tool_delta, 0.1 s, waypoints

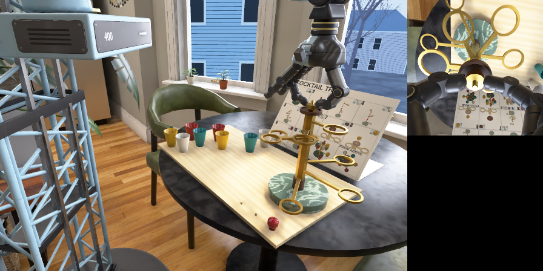R 284 213 663, 0 100 -1, -60 1 80, 23, tips 0 -24 157, 30 122 159, 0 22 159, -30 122 159. Base. Camera 513, 0 41 91, 100 1 0

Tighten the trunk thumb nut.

R499499499500500557485t500513494i500489509m500476486r500489508 B500499500
